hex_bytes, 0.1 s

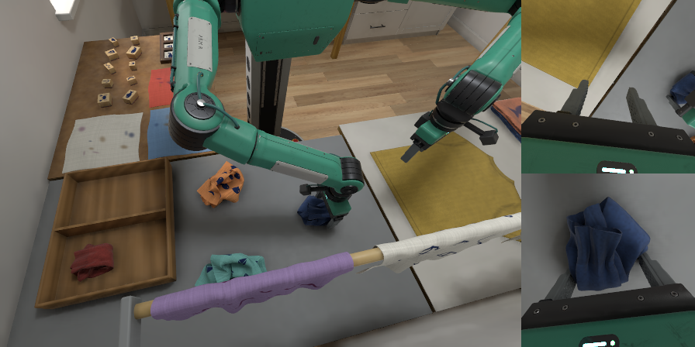R 222 706 304, -1 100 0, -24 0 97, 91. L 447 537 410, 0 100 1, -83 0 -56, 60. Base. Camera 719, 2 85 52, 100 -3 0

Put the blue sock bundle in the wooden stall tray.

8037F98077F880280142B800800800800800800754800800800
